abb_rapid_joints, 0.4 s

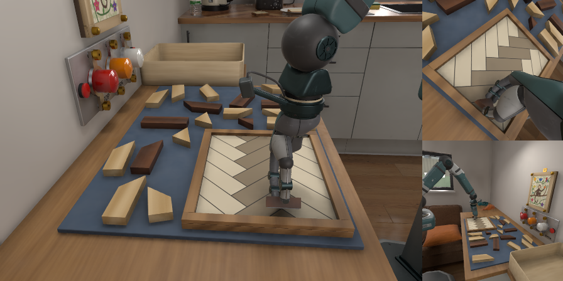R joints -5 33 110 35 116, 550 70 49, 24 57 -79, -26 -74 -61, 18, tips 15 30 124, 25 62 126, 7 63 125. Torso joints 578. Base. Camera 773 446 382, -24 -85 -48, -96 28 -2
MoveAbsJ [-5.4,33.2,110.2,34.8,116.2], vmax, fine, tool0;
g_MoveTo 17.7;
Set_thumb [15.0,29.9,124.3];
Set_index [24.6,62.3,125.6];
Set_middle [6.5,62.8,125.0];
Set_torso [577.7];
Set_base [0.0,0.0,0.0];

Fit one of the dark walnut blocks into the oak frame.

MoveAbsJ [-5.4,32.3,110.2,35.6,116.2], vmax, fine, tool0;
g_MoveTo 28.4;
Set_thumb [15.2,23.1,124.7];
Set_index [24.4,70.4,125.8];
Set_middle [6.6,69.7,125.3];
